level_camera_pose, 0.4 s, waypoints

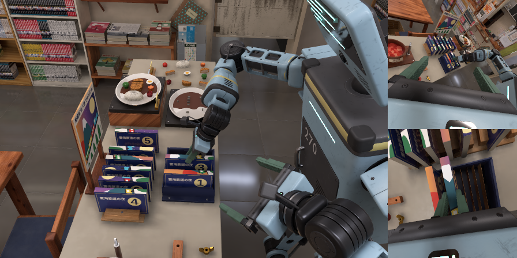R -1 840 843, -43 90 1, 3 0 100, 19. L 111 499 424, -51 42 75, 63 -41 66, 110. Base. Camera 977, 1 64 77, 100 -2 0
R500710461457590501503500600019 L528625356449542575563459566110 B500500500

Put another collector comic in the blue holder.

R500713461458591502503499600000
